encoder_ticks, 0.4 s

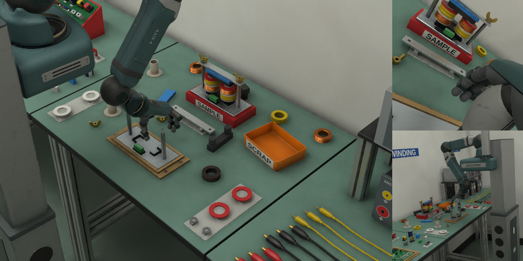R joints 7 86 130 -76 6, 350 -15 76, 7 6 -100, 98 -20 5, 62, tips 15 9 125, 23 85 126, 6 88 126. Torso joints 916. Base. Camera -419 -1095 1136, 50 60 -62, 76 -65 -1
2123,3027,3526,1180,2118,62,15,9,125,23,85,126,6,88,126,916,0,0,2048

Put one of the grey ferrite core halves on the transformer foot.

2175,3015,3484,1196,2275,44,15,17,125,23,76,126,6,77,126,916,0,0,2048
